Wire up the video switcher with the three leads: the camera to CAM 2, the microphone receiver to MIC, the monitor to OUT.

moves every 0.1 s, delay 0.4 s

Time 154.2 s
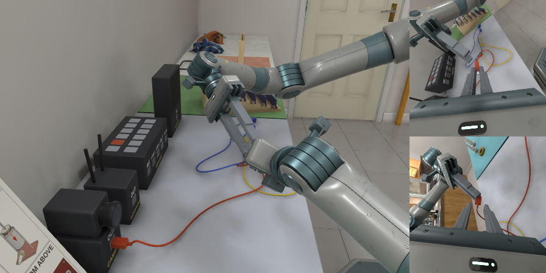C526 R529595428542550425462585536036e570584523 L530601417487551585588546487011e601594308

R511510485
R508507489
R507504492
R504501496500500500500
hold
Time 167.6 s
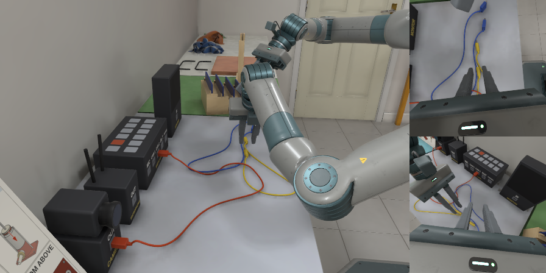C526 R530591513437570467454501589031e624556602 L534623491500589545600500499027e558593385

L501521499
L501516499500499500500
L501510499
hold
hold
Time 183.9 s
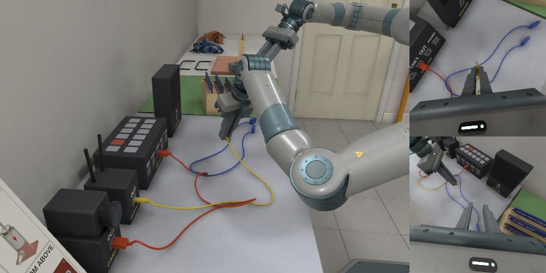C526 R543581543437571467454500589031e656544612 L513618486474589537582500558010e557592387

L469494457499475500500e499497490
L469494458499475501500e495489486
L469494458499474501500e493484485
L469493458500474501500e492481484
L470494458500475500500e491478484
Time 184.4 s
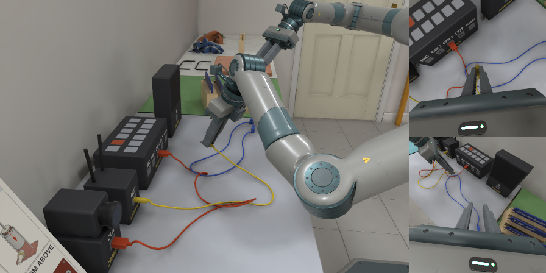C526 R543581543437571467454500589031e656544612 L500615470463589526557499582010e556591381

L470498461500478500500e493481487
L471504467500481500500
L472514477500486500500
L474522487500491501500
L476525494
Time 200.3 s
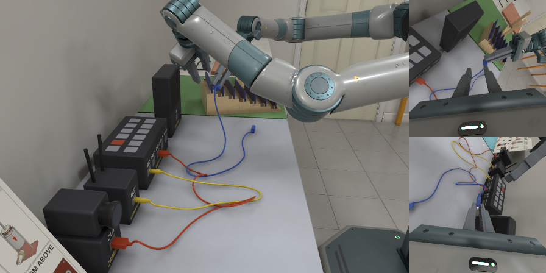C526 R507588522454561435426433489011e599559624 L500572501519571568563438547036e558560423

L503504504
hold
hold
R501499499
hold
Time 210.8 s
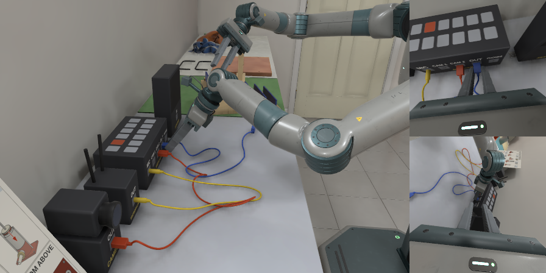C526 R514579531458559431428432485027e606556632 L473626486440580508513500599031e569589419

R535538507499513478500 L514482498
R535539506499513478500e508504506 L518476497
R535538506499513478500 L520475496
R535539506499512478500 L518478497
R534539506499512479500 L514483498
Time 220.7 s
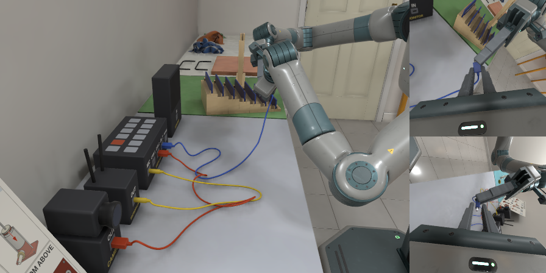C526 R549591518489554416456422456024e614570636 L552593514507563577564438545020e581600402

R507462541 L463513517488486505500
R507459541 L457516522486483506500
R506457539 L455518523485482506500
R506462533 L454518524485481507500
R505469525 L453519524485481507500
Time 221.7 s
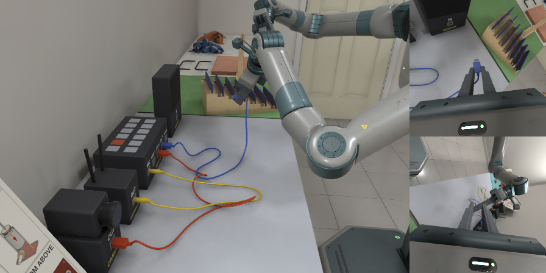C526 R552567545488553416456422456024e627557648 L527602525478581555550461578020e569590423

L455517522485481508500
L457518521486482507500
R501499499 L460520518487485506500e499476556
L464524514490488505500e501478545
L468528509
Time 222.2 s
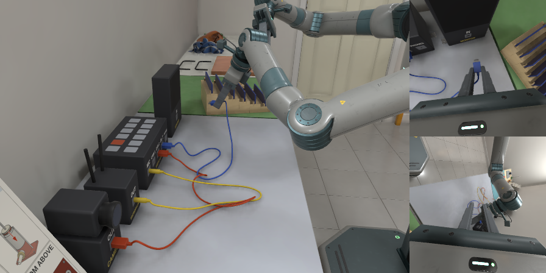C526 R553566546489553416456422456024e627556648 L509610535460587529531483594020e564582444

L471528505497496503500
L475526503
L480519502
L485512501
L491505501
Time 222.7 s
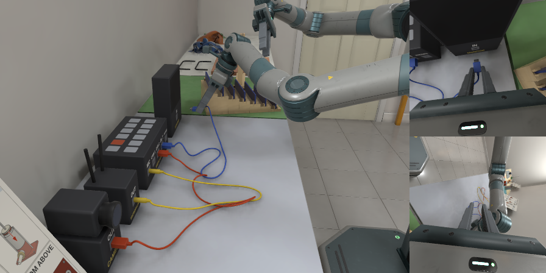C526 R553566547489553416456422456024e627556648 L493619541452587508514499599020e564575462

hold
hold
L500499498
hold
hold
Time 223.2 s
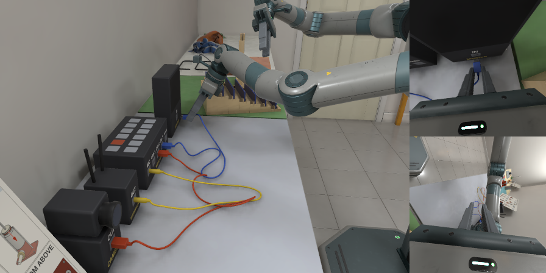C526 R553566547489553416456422456024e627556648 L486626543450587507513500599020e565574466

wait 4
L500498499
L498498499
L496498500
L494498500500499499500e500489510
L493498500e499487511
L493498500e500487509
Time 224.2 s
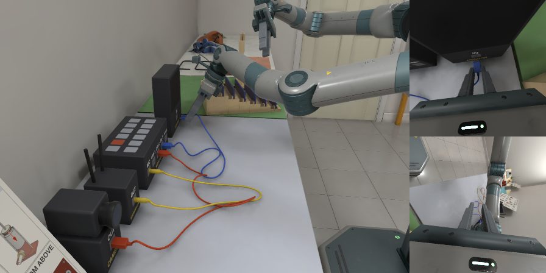C526 R553566547489553416456422456024e627556648 L485626542450587507513500599020e565574466

L495499500500500500500e500491508
L496498500
hold
hold
hold
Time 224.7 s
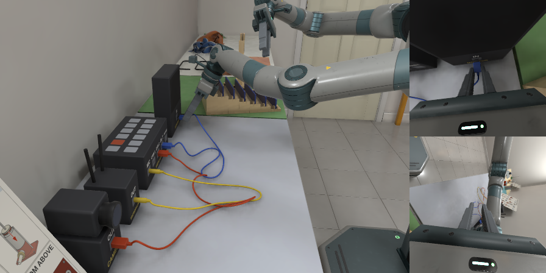C526 R553566547489553416456422456024e627556648 L483626543451587506512500599020e565570469

hold
L496500499
L494500499
L489501500
L485502500
L483503500
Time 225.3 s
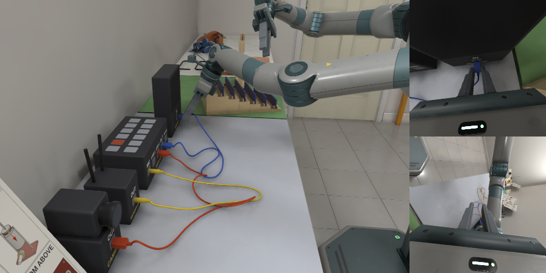C526 R553565546489553416456422456024e627557648 L482625543452587506512500599020e565569469

L484503500
hold
hold
hold
hold
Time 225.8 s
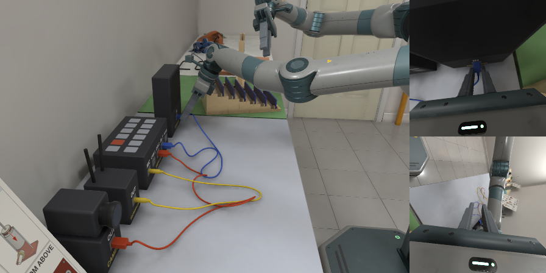C526 R553565546489553416456422456024e627557648 L481626543452588506513500599020e566567473

hold
hold
L488502499
L490502499
L494501499
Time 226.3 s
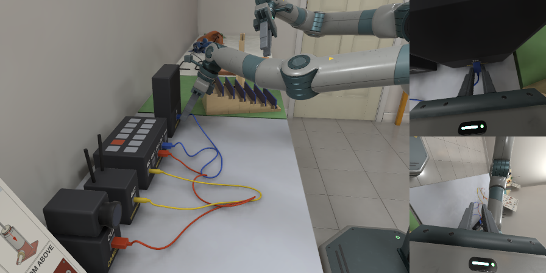C526 R553565546489553416456422456024e627557648 L481626543454588505513501599020e566566474

L499500498
L501499498
L503499498
hold
L503498498
hold
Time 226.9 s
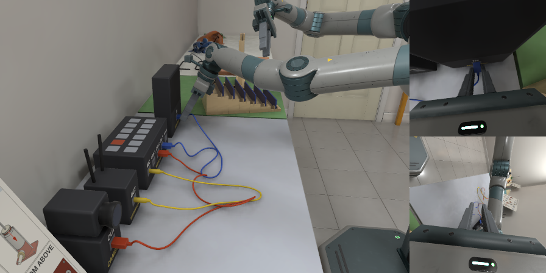C526 R552566547489553416456422456024e627557648 L481626543452588506513500599020e565568471

hold
hold
L503498498
L502498498
L501498498
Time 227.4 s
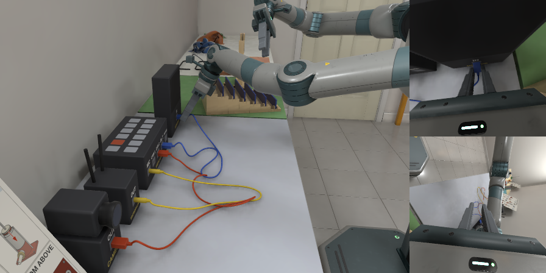C526 R552566547489553416456422456024e627556648 L481626543451587506513500599020e564569470

L500498498500500500511
hold
hold
hold
L502499499
L503496499
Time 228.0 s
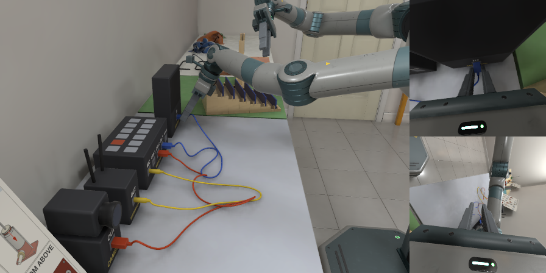C526 R553565547489553416456422456024e627556648 L481626543451587506513500599031e565569470

L506492498
L510484497
L515476497500500500519
L520467496
L526461496
L532456495
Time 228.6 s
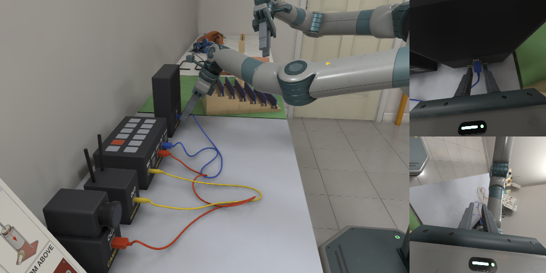C526 R553566547489553416456422456024e627556648 L481625543451587506513500599031e564568469

L537454495
L538454494
L537456494
L531464494
L524474496
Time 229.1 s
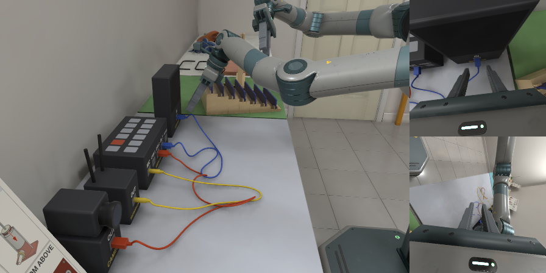C526 R553566547489553416456422456024e627557648 L490611542451587506513500599050e561565461

L515484497
hold
hold
hold
hold
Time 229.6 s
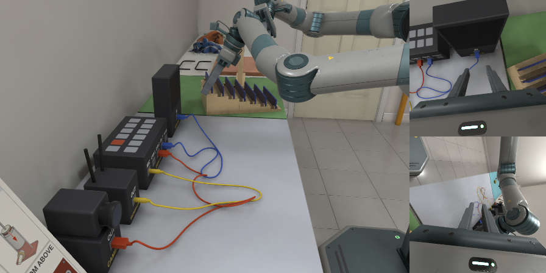C526 R553566546489553416456422456024e627557648 L503597540451587506513500599050e559561457

hold
hold
hold
hold
hold
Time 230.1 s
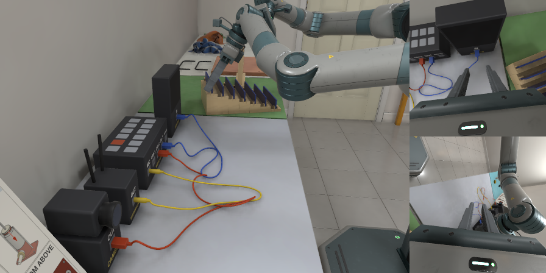C526 R553566547489553416456422456024e627557648 L504595540451587506513500599050e559560457

hold
hold
hold
hold
hold
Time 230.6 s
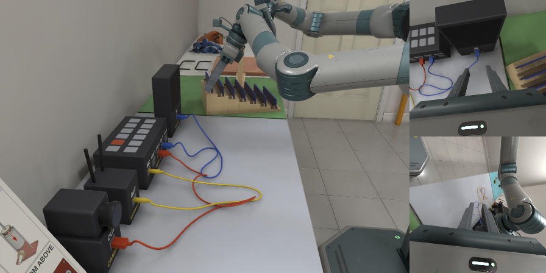C526 R553566546489553416456422456024e627557648 L504595540451587506513500599050e559560457

done
